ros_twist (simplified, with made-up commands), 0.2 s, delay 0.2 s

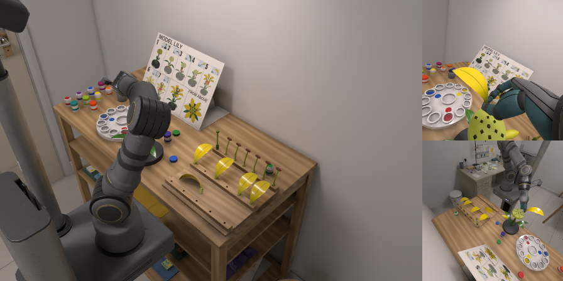R 378 342 251, -2 41 -91, 97 25 9, 0, tips 19 35 103, 18 52 104, 5 29 64. Base. Camera -238 -669 1022, 54 55 -64, 71 -70 0

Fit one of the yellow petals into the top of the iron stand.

twist: {linear: {x: -0.002, y: 0.000, z: -0.004}, angular: {x: 0.00, y: 0.00, z: 0.00}}
gripper: {position: 0.000}
thumb: {thumb_x: 0.000, thumb_y: 0.000, thumb_z: 0.000}
index: {index_x: 0.000, index_y: 0.000, index_z: 0.000}
middle: {middle_x: 0.000, middle_y: 0.000, middle_z: 0.000}
cmd_vel: {linear: {x: 0.000, y: 0.000}, angular: {z: 0.00}}
